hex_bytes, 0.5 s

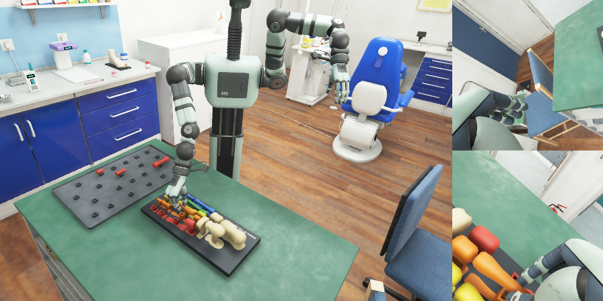R -124 714 730, 22 97 -9, -58 5 -81, 2, tips 13 28 104, 14 48 106, 5 38 53, -8 36 46. L 420 368 985, 0 100 0, -4 0 100, 81, tips 13 10 103, 18 -89 104, 3 -89 105, -11 -90 102. Base. Camera 796, 3 54 84, 100 -5 0

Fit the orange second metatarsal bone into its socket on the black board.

7DC82685B7D978B83CFFF8008008008008008008008008008008008007FF7FE801800800800000800800800800800800800800800800800800800800800
